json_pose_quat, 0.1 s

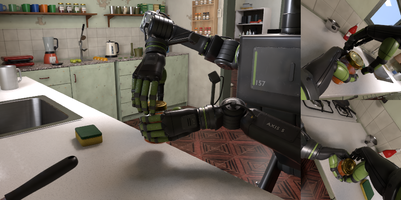R 489 -124 138, -2 -2 -100, 83 55 -3, 71, tips 15 4 124, 21 91 125, 4 89 126, -12 90 122, -28 92 108. L 494 -146 96, 18 -96 -20, -98 -18 0, 50, tips 14 -9 124, 20 -73 125, 4 -74 125, -13 -79 121, -29 -81 109. Camera 915 408 333, -59 -77 -26, -79 61 -2
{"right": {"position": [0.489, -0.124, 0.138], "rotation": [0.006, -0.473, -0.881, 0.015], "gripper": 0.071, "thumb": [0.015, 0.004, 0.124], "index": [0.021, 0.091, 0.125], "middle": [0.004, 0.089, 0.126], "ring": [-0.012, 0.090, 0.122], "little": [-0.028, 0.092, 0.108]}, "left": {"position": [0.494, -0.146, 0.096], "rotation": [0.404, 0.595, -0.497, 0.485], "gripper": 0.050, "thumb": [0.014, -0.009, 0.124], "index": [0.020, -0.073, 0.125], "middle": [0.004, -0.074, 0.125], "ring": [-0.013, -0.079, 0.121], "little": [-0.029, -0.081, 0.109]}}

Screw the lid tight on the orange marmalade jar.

{"right": {"position": [0.489, -0.124, 0.137], "rotation": [0.008, -0.316, -0.949, 0.012], "gripper": 0.063, "thumb": [0.015, 0.010, 0.124], "index": [0.021, 0.087, 0.125], "middle": [0.004, 0.087, 0.126], "ring": [-0.012, 0.087, 0.122], "little": [-0.028, 0.090, 0.109]}, "left": {"position": [0.494, -0.146, 0.097], "rotation": [0.403, 0.596, -0.498, 0.485], "gripper": 0.034, "thumb": [0.015, -0.042, 0.119], "index": [0.020, -0.051, 0.119], "middle": [0.004, -0.062, 0.121], "ring": [-0.012, -0.073, 0.120], "little": [-0.028, -0.079, 0.109]}}
